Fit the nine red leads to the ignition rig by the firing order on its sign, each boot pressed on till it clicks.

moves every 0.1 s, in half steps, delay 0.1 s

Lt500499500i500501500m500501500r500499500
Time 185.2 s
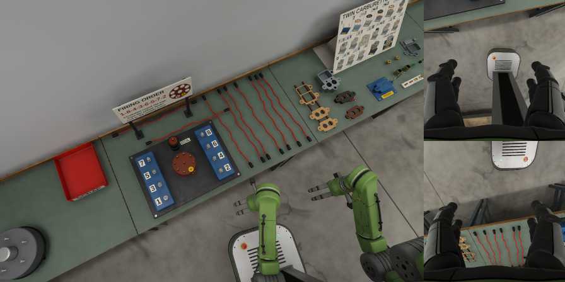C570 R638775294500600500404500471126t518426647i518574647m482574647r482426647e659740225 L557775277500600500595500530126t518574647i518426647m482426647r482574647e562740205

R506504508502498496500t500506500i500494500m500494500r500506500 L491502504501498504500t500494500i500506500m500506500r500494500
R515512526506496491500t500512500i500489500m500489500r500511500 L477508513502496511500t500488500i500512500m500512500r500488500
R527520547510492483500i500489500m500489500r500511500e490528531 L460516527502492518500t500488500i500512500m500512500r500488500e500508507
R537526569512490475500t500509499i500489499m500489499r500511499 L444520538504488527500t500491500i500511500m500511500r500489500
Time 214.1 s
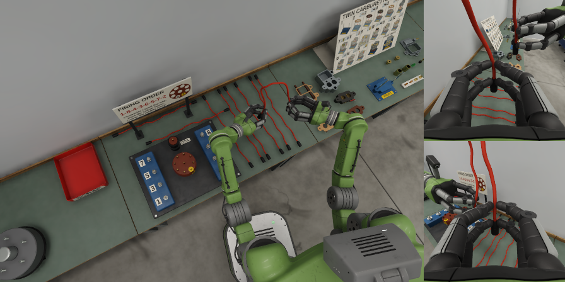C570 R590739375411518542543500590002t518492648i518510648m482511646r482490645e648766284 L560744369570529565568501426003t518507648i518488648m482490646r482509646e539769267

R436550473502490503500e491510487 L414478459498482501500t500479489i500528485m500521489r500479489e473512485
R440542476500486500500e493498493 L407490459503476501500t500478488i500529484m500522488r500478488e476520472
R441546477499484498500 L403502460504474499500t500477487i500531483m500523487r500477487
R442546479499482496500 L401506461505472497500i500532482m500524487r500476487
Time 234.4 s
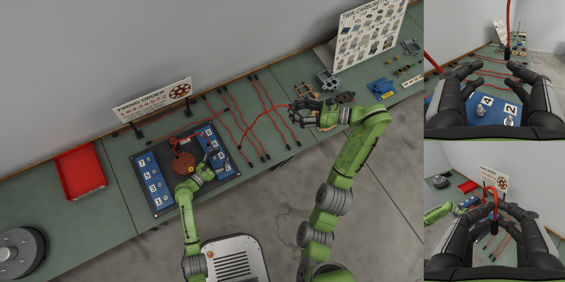C570 R583707353412541526528501596003t518494648i518513648m482512647r482488647e620729279 L524792335566509574575500434040t518528646i518473647m482473647r482528647e499796213

hold
hold
hold
hold
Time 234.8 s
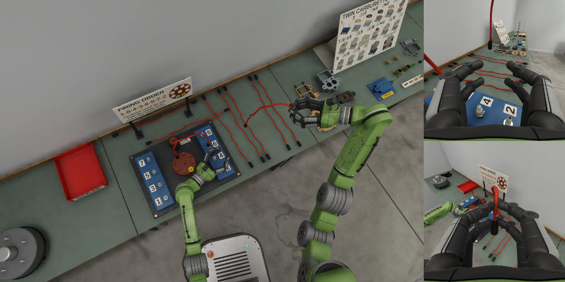C570 R583707353412541526528500596003t518494648i518513648m482512647r482488647e620729278 L524792334566509574575500434040t518528646i518473647m482473647r482528647e499796213

hold
hold
hold
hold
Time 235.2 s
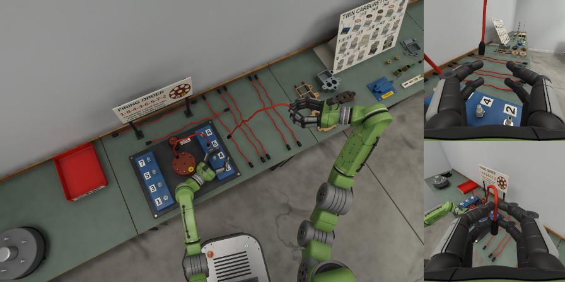C570 R584707353412541526528501596003t518494647i518513648m482512647r482488647e620729278 L524792335566509574575500434040t518528646i518473647m482473647r482528647e499796213

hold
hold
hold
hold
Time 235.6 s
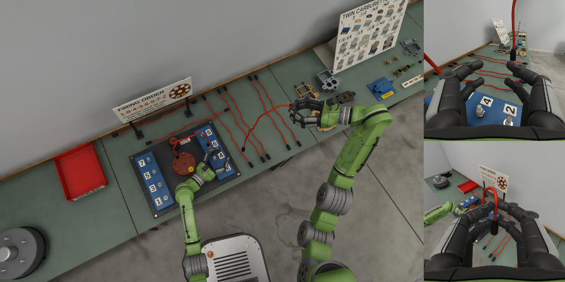C570 R583707353412541526528501596003t518494647i518513648m482512647r482488647e620729278 L524792334566509574575500434040t518528646i518473647m482473647r482528647e499796213

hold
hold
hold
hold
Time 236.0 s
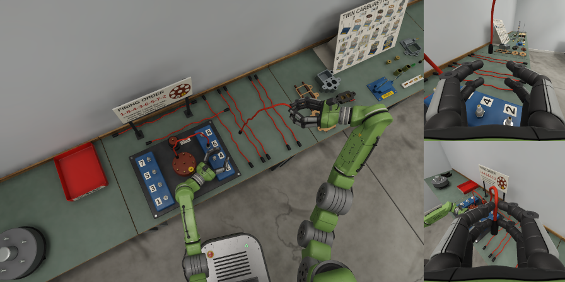C570 R583707353412541526528501596003t518494647i518513648m482512647r482488647e620729278 L524792335566509574575500434040t518528646i518473647m482473647r482528647e499796213

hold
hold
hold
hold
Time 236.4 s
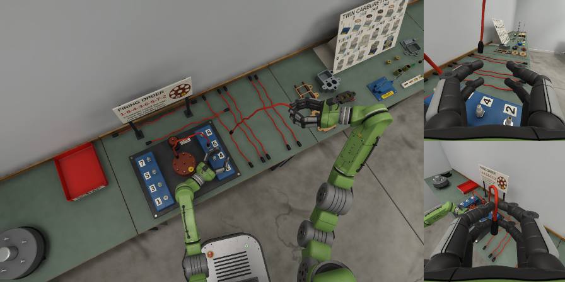C570 R583707353412541526528501596003t518495647i518513648m482512647r482488647e620729278 L524792335566509574575500434040t518528646i518473647m482473647r482528647e499796213

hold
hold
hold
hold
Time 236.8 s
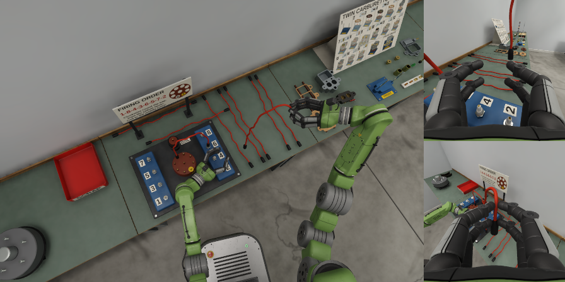C570 R583707353412541526528501596003t518495647i518513648m482512647r482488647e620729278 L524792335566509574575500434040t518528646i518473647m482473647r482528647e499796213

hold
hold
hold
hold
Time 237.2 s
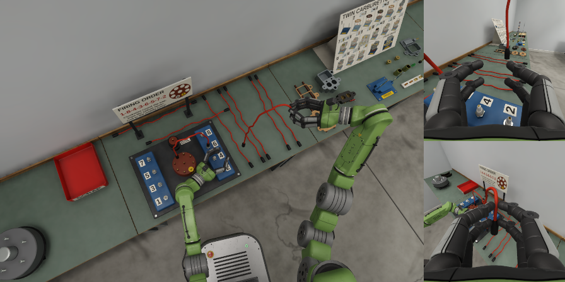C570 R583707353412541526528501596003t518495647i518513648m482512647r482488647e620729278 L524792335566509574575500434040t518528646i518473647m482473647r482528647e499796213

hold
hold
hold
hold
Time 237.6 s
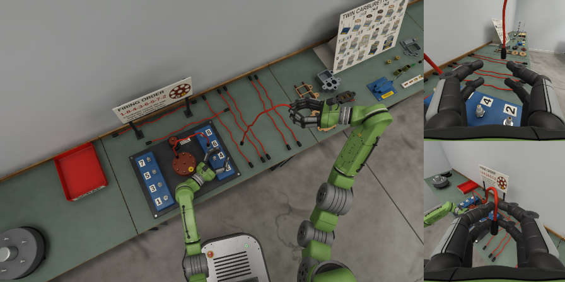C570 R583707353412541526528501596003t518495647i518513648m482512647r482488647e620729278 L524792335566509574575500434040t518528646i518473647m482473647r482528647e499796213

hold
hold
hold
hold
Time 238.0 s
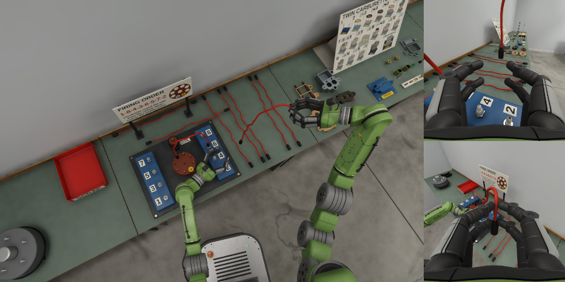C570 R583707353412541526528501596003t518495647i518513648m482512647r482488647e620729278 L524792335566509574575500434040t518528646i518473647m482473647r482528647e499796213

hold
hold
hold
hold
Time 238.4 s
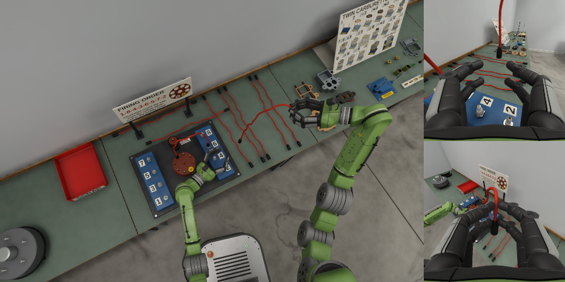C570 R583707353412541526528501596003t518495647i518513648m482512647r482488647e620729278 L524792335566509574575500434040t518528646i518473647m482473647r482528647e499796213

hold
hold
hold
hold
